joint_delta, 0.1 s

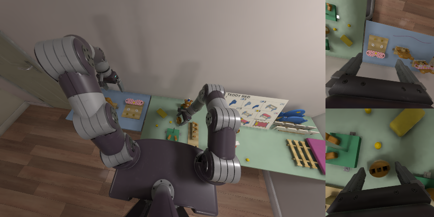R joints -2 63 30 76 56 30 21, 423 -81 41, -12 41 -90, 95 30 2, 84. L joints 28 22 7 98 0 53 -28, 419 375 383, 0 0 -100, 0 100 0, 94. Torso joints 807. Base. Camera 10 11 909, 50 7 -86, 14 -99 0

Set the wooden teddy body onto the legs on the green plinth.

R484497481514445481542500 B500500500
